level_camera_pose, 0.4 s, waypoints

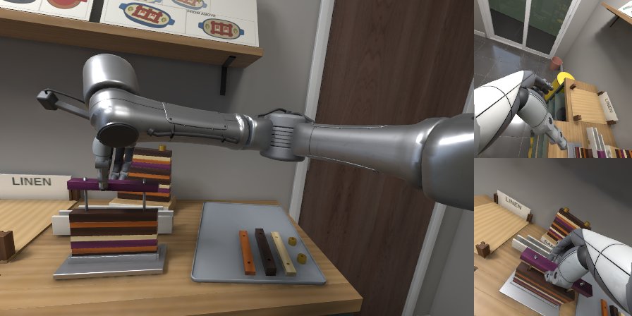R -271 179 472, -16 99 0, -23 -4 97, 19, tips 16 32 134, 25 68 135, 6 68 135, -11 67 131. L -371 16 162, -12 59 80, 86 -33 38, 104, tips 9 10 133, 25 -112 135, 7 -113 135, -11 -113 131. Base. Camera 386, 2 21 98, 100 -9 0
R432545368484599500477496597019t500500500i500500500m500500500r500500500 L407504291488559580586467538104t500500500i500500500m500500500r500500500 B500500500

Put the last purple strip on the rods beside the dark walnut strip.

R432556368487599497478500598004t498514496i499493498m500497499r500497499
